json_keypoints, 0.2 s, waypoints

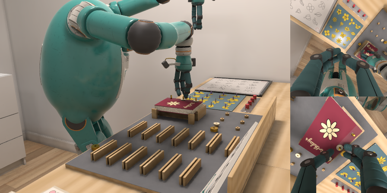R 370 -235 94, 0 -1 -100, -23 97 -1, 23, tips 0 -20 145, 12 21 146, -12 19 146. L 468 -18 336, 0 0 -100, -1 -100 0, 0, tips 0 5 143, 12 -3 145, -12 -3 145. Base. Camera 208 -1293 375, 1 97 -26, 100 -2 -5
{"right": {"points": [370.3, -234.2, 213.7, 374.7, -256.3, 93.9, 364.9, -214.2, 93.5], "thumb": [0.0, -20.3, 144.6], "index": [11.5, 21.0, 145.9], "middle": [-11.5, 19.2, 146.0]}, "left": {"points": [467.5, -18.0, 456.1, 467.9, -27.7, 336.1, 468.2, -7.7, 336.2], "thumb": [0.0, 4.7, 143.3], "index": [11.5, -2.7, 145.3], "middle": [-11.5, -2.7, 145.3]}, "base": [0.0, 0.0, 0.000]}

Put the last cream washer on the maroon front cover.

{"right": {"points": [380.9, -253.0, 236.3, 384.2, -270.6, 116.5, 376.6, -237.6, 116.2], "thumb": [0.0, -17.2, 144.1], "index": [11.5, 17.7, 145.8], "middle": [-11.5, 17.1, 146.1]}, "left": {"points": [467.6, -18.1, 455.9, 468.0, -27.7, 335.8, 468.3, -7.7, 335.9], "thumb": [0.0, 6.1, 143.9], "index": [11.5, -4.0, 145.8], "middle": [-11.5, -4.0, 145.8]}}
